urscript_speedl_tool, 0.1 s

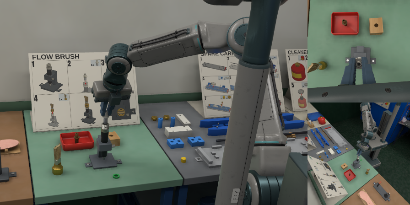R -107 536 1193, -19 90 39, 91 0 42, 11. Base. Camera 730, 3 38 92, 100 -8 0

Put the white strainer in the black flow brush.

speedl(in_tool([-0.004, -0.004, 0.013, 0.00, 0.00, 0.00]), a=5)
rq_move(239)
set_base([0.000, 0.000, 0.00])
